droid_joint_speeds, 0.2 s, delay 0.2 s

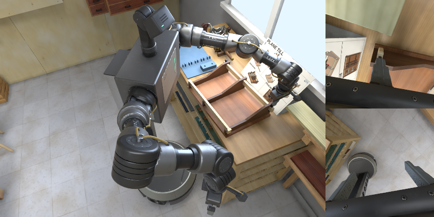R joints -28 133 16 121 -54 22 145, 419 -438 341, 0 0 -100, 0 -100 0, 110. L joints 89 5 -126 35 -70 27 78, 670 236 143, -4 5 -100, -73 -68 0, 0. Torso joints 890. Base. Camera 393 -713 1216, -25 56 -79, 95 30 -9

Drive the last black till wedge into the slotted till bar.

[0.00, 0.00, 0.00, 0.02, 0.00, -0.01, 0.02, 0.00, 0.19, 0.29, 0.20, 0.62, -0.04, -0.27, 0.07, 0.64, 0.003, 0.000, 0.000, 0.00]
